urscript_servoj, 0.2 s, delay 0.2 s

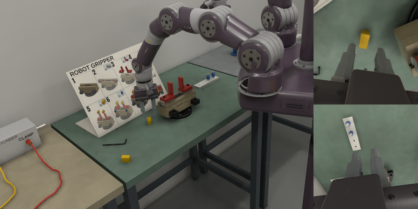R joints 35 7 28 102 0 43 80, 349 -394 275, 1 -1 -100, -91 42 -1, 19. L joints -16 63 13 66 0 38 -44, 536 53 57, -1 1 -100, -87 -49 0, 36. Torso joints 837. Base. Camera -99 1131 764, 42 -77 -47, -90 -42 -12
servoj([0.6163, 0.1180, 0.4828, 1.7722, -0.0047, 0.7580, 1.3949]) # right
rq_move(204) # right
servoj([-0.2786, 1.1018, 0.2325, 1.1568, -0.0060, 0.6575, -0.7751]) # left
rq_move(156) # left
set_torso([0.837])
set_base([0.000, 0.000, 0.0000])

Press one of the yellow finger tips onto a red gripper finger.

servoj([0.6172, 0.1161, 0.4837, 1.7746, -0.0042, 0.7564, 1.3937]) # right
servoj([-0.2688, 1.2043, 0.2289, 1.0788, 0.0120, 0.6331, -0.8082]) # left
